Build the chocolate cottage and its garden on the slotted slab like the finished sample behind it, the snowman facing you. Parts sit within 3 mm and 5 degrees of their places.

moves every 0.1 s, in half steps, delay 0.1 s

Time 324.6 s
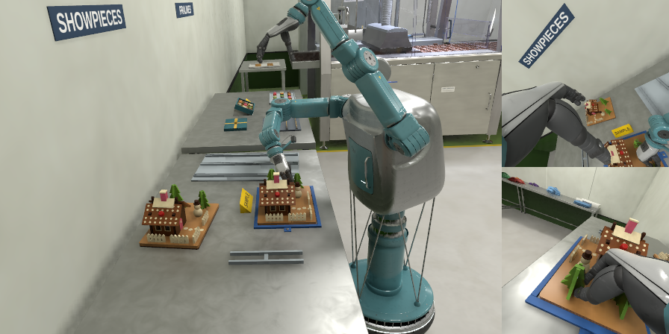C523 R532676596541591493489497401000t515534625i516554626m506544566e528624693 L520553598494600499597506522096t515512623i521394624m504394625e589561585

Rt500497499i499510499m500500506
Rt500501500i500501499m500500505
Rm500499503
Rm500500502
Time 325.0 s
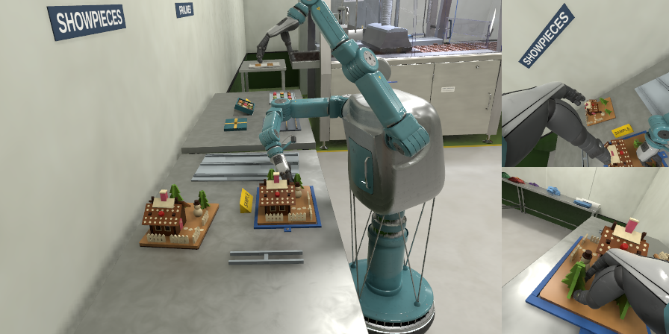C523 R532676596541591493489497401009t515530624i515565626m506544571e528624693 L520553598494600499597506522096t515512623i521394624m504394625e589561585

Ri500498500m500500502
hold
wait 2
R498498500
R496494502
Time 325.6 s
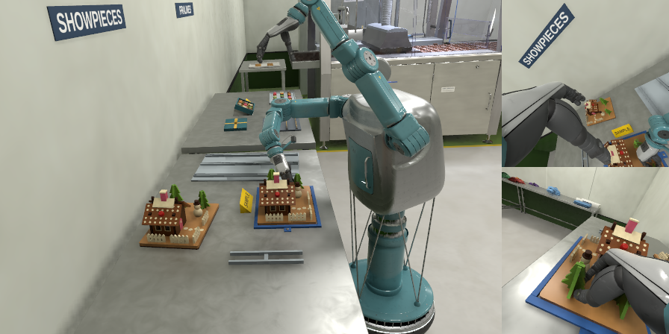C523 R532676596541591493489497401005t515532624i515561625m506544574e528624693 L520553598494600499597506522096t515512623i521394624m504394625e589561585

R492482503
R487468509t500497500i500503500e501480506
R480454520500500504500t500491500i500509500e504470519 Le502500504
R478446538501500506500t500486500i500514500
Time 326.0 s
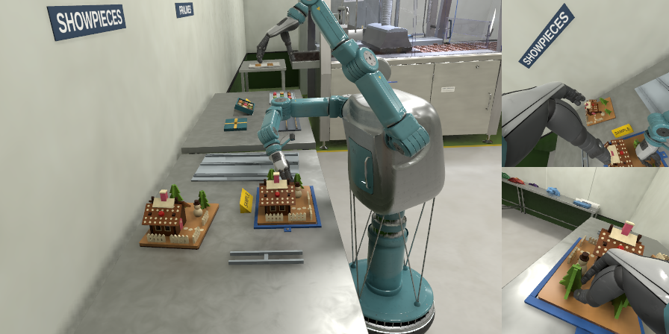C523 R530672596541591492489497401006t515532624i515562625m506544574e528622694 L520553598494600499597506522096t515512623i521394624m504394625e589561585

R477448562501500508500t500483500i500517500
R477452582503500510500t500482500i499518500
R479456596503500512500t500482500i500518500e529472582
R481456602502500514500t500482500i500518500
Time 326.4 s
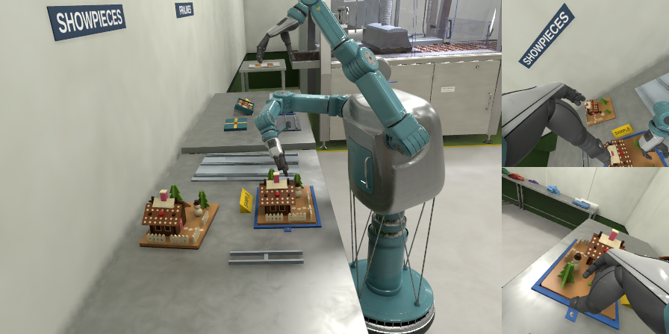C523 R525661611534594493489497401037t515511624i515583626m506544574e532615708 L520553598494600499597506522096t515512623i521394624m504394625e589561585

R482460605504500515500t500485500i500514500
R482460605504500515500t500485498i500513498
R482460607504500515500e550488574
R482460607504498515500e553488568
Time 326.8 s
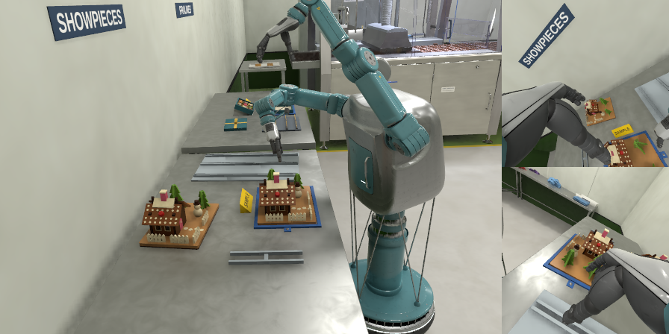C523 R521652633524597495489498401067t515491624i515603625m506544574e542612725 L520553598494600499597506522096t515512623i521394624m504394625e589561585

R482460605504498515500e553492562 Le500500500
R482460605504500515500e552498556
R480460604504500515500e553502550
R480460604504500515500e551502544
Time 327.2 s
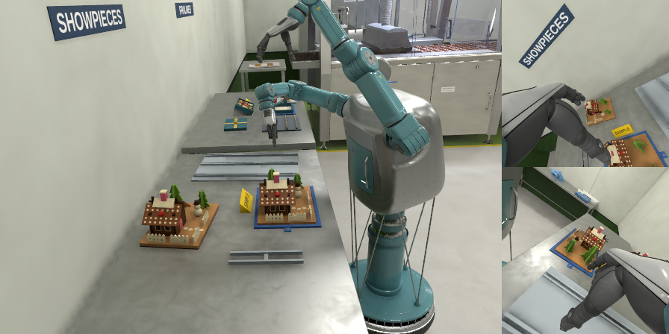C523 R517645652514599497489499401071t515488623i515605624m506544574e551611735 L520553598494600498597506522096t515512623i521394624m504394625e589561585

R483462601502500514500
R484466593503500512500
R486474573503500510500
R490482551503500506500
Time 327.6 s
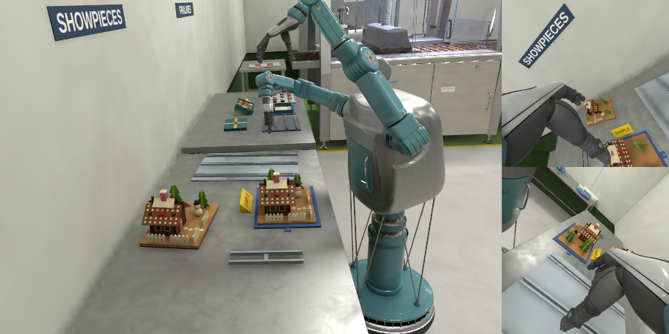C523 R513636675503600499489499401071t515488623i515605624m506544574e562612744 L520553598494600499597506522096t515512623i521394624m504394625e589561585

R495490530504500504500
R496494514
hold
R500500500
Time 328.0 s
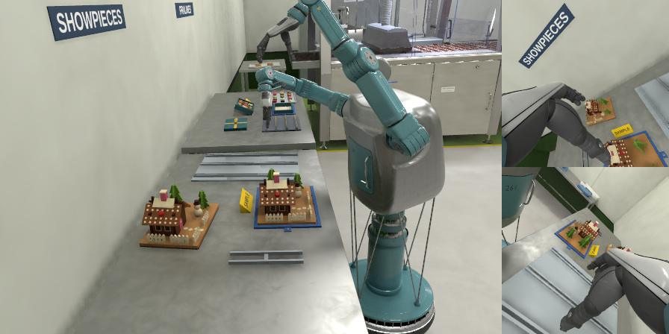C523 R512634681500600500489500401071t515488623i515605624m506544574e563612745 L520553598494600499597506522096t515512623i521394624m504394625e589561585

hold
hold
hold
hold
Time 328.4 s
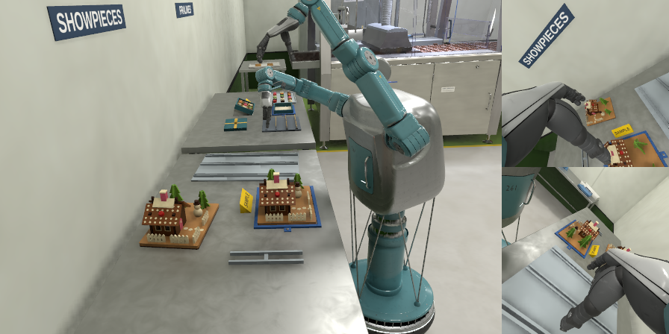C523 R512634681500600500489500401071t515488623i515605624m506544574e563612745 L520553598494600499597506522096t515512623i521394624m504394625e589561585

hold
hold
hold
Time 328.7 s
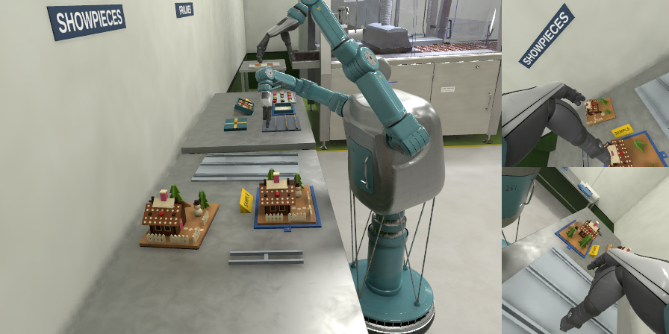C523 R512634681500600500489500401071t515488623i515605624m506544574e563612745 L520553598494600499597506522096t515512623i521394624m504394625e589561585

hold
hold
hold
hold
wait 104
done
